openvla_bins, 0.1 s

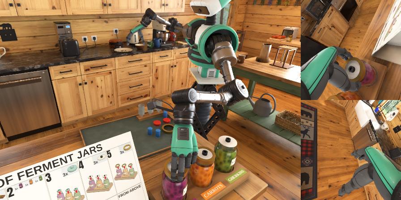R -102 -407 1393, -1 89 46, -100 -3 4, 96, tips 15 -12 123, 21 106 124, 4 106 125, -13 107 122, -28 104 102. L 81 210 608, -1 89 46, 8 -45 89, 70, tips 15 -5 124, 24 -90 125, 6 -89 125, -10 -40 66, -21 -39 59. Base. Camera 1547, 1 -89 -46

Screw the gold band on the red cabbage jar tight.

128 128 128 128 128 128 255 128 128 128 128 128 128 128 128 128 128 128 128 128 128 128 128 129 128 129 129 129 144 128 128 128 128 128 128 128 128 128 128 128 128 128 128 128 128 128 128
